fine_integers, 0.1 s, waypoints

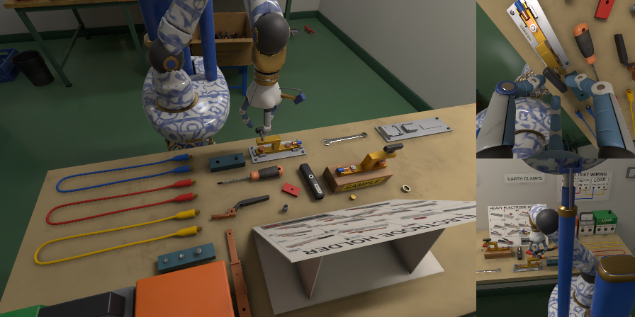R 354 240 128, 1 0 -100, 48 -88 1, 37, tips 0 -27 147, 22 13 146, -23 14 146. Base. Camera 812 67 583, -61 14 -78, 22 98 1
35404,24018,12770,30358,7831,100,3737,0,-2708,14662,2223,1350,14613,-2323,1369,14639,0,0,0

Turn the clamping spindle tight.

36575,23756,14170,23009,21279,5,3733,0,-2545,14598,2323,1350,14613,-2370,1394,14643,39,-45,10
